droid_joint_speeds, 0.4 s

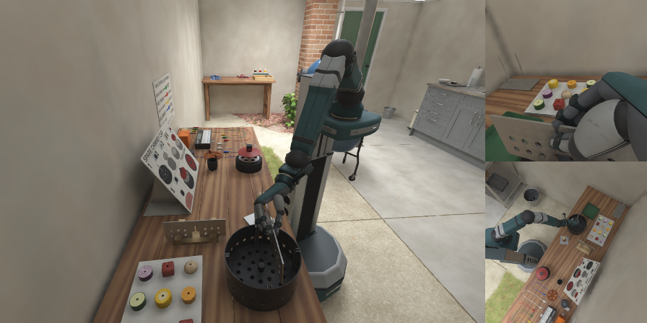R joints 67 55 96 -32 65, 370 -638 1040, 73 -32 -61, -40 -92 0, 0, tips 15 39 124, 24 53 125, 6 52 125. Torso joints 796. Base. Camera 699 -927 1488, -75 44 -48, 50 87 2

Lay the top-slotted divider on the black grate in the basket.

[0.07, 0.14, -0.06, -0.19, -0.14, 1.00, 0.000, 0.000, 0.000, 0.000, 0.000, 0.000, 0.000, 0.000, 0.000, 0.000, 0.000, 0.000, 0.000]
